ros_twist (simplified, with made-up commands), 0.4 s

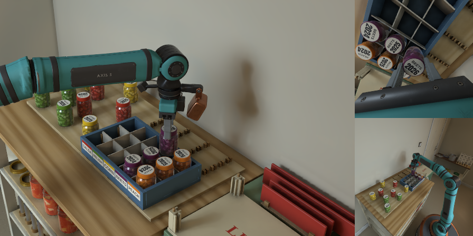R 802 5 160, 0 0 -100, 46 89 0, 49. Camera 371 -1114 946, 32 79 -53, 93 -36 3

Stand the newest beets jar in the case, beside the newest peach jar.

twist: {linear: {x: -0.001, y: 0.000, z: -0.091}, angular: {x: 0.00, y: 0.00, z: 0.00}}
gripper: {position: 0.039}
